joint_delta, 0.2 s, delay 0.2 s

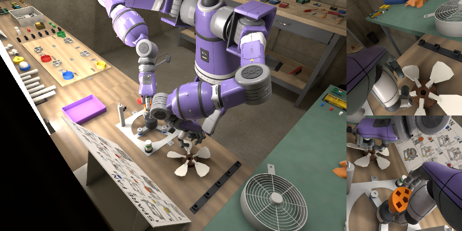R joints 128 24 -122 120 51 -40 72, 421 45 130, -1 1 -100, 69 72 1, 51, tips 15 13 124, 24 78 125, 6 79 125, -10 42 56. L joints 108 40 -111 93 96 -105 -147, 408 264 63, 7 17 -98, 91 -41 -1, 9, tips 18 -29 106, 18 -64 108, 6 -43 75, -10 -40 67. Torso joints 471. Base. Camera 841 566 727, -52 -49 -70, -72 70 4

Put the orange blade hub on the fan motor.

R501500501501500499500485t501523496i499487498m500488497r500500500 L506463452499474511457501t500500500i500500500m500500500r500500500 B500500500
